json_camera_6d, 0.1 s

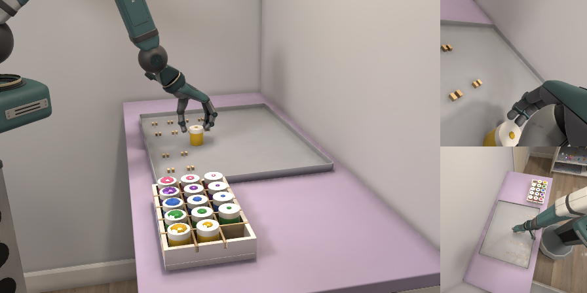R -70 -58 1372, 2 93 37, 92 -15 35, 48, tips 16 14 125, 21 77 125, 4 77 125. Base. Camera 504, -2 -93 -37
{"arm": {"position": [-0.070, -0.058, 1.372], "rotation": [-0.380, -0.335, 0.862, 0.925, -0.155, 0.347], "gripper": 0.048, "thumb": [0.016, 0.014, 0.125], "index": [0.021, 0.077, 0.125], "middle": [0.004, 0.077, 0.125]}, "base": [0.000, 0.000, 0.000]}

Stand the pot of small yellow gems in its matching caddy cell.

{"arm": {"position": [-0.069, -0.054, 1.374], "rotation": [-0.378, -0.334, 0.863, 0.925, -0.155, 0.345], "gripper": 0.040, "thumb": [0.016, 0.018, 0.125], "index": [0.021, 0.072, 0.125], "middle": [0.004, 0.072, 0.125]}, "base": [0.000, 0.000, 0.000]}
